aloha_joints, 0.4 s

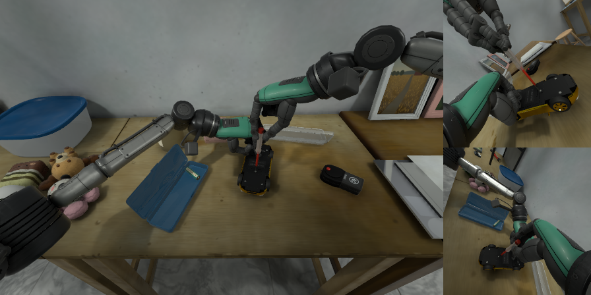R joints 115 50 -90 104 106 -51 -8, 552 -50 164, 0 15 -99, 49 86 13, 0, tips 15 42 123, 25 58 127, 6 48 124, -10 43 56, -22 41 51. L joints 74 25 -57 74 110 -54 -62, 613 -48 50, 7 -48 -87, -8 87 -49, 0, tips 21 -44 80, 17 -51 125, 6 -43 74, -10 -40 66, -23 -39 60. Torso joints 122. Base. Head 5 25. Camera 220 8 419, 74 7 -66, 8 -100 -2
[1.296, 0.433, -0.994, 1.289, 1.922, -0.936, -1.086, 0.00, 0.021, -0.044, 0.080, 0.017, -0.051, 0.125, 0.006, -0.043, 0.074, -0.010, -0.040, 0.066, -0.023, -0.039, 0.060, 2.008, 0.872, -1.569, 1.822, 1.850, -0.891, -0.134, 0.00, 0.015, 0.042, 0.123, 0.025, 0.058, 0.127, 0.006, 0.048, 0.124, -0.010, 0.043, 0.056, -0.022, 0.041, 0.051, 0.122, 0.000, 0.000, 0.000, 0.081, 0.429]

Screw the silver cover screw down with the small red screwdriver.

[1.292, 0.428, -1.001, 1.276, 1.917, -0.938, -1.093, 0.00, 0.021, -0.044, 0.080, 0.017, -0.051, 0.124, 0.006, -0.044, 0.075, -0.010, -0.040, 0.067, -0.022, -0.038, 0.060, 2.011, 0.868, -1.565, 1.816, 1.854, -0.895, -0.135, 0.00, 0.015, 0.047, 0.121, 0.022, 0.049, 0.124, 0.006, 0.047, 0.123, -0.010, 0.043, 0.056, -0.021, 0.041, 0.052, 0.122, 0.000, 0.000, 0.000, 0.078, 0.429]
